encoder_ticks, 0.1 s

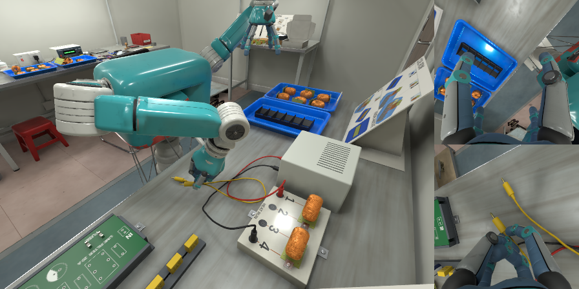R joints 107 43 -94 82 -63 102 -160, 464 -191 50, -34 -27 -90, 73 54 -43, 0, tips 0 16 97, 7 0 121, 0 -15 75, -9 0 122. L joints 144 74 -92 102 -43 105 -29, 351 228 316, 0 0 -100, 0 -100 0, 126, tips 0 73 123, 73 0 123, 0 -73 123, -73 0 123. Torso joints 278. Base. Camera 798 -442 469, -58 58 -58, 72 69 -2
3268,2540,974,2981,1330,3204,228,0,0,16,97,7,0,121,0,-15,75,-9,0,122,3690,2885,999,3213,1556,3238,1719,126,0,73,123,73,0,123,0,-73,123,-73,0,123,278,0,0,2048

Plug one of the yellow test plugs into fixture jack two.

3280,2627,1026,3045,1269,3086,219,0,0,23,85,-5,-1,113,0,-17,79,1,3,117,3690,2886,998,3214,1555,3238,1719,126,0,73,123,73,0,123,0,-73,123,-73,0,123,278,0,0,2048
